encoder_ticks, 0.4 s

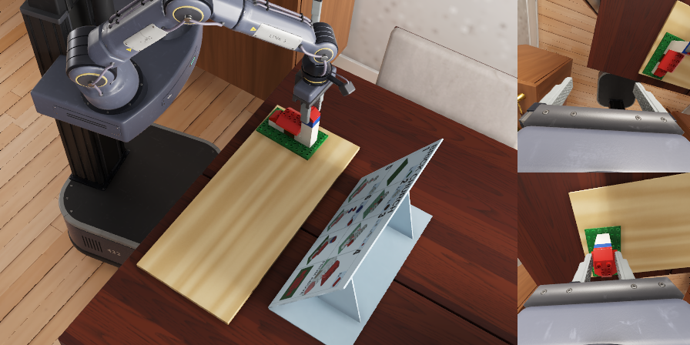R joints -23 51 -5 76 -17 61 44, 541 -44 128, 0 0 -100, -26 -97 0, 39. L joints -10 23 -1 89 -21 72 16, 478 204 246, 0 0 -100, 0 -100 0, 110. Torso joints 468. Base. Camera 797 -1137 1391, -20 56 -81, 93 36 3
1785,2628,1991,2918,1854,2739,2549,39,1940,2314,2042,3066,1813,2864,2234,110,468,0,0,2048

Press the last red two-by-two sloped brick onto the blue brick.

1784,2625,1991,2918,1854,2742,2549,45,1939,2312,2042,3067,1813,2864,2234,110,468,0,0,2048
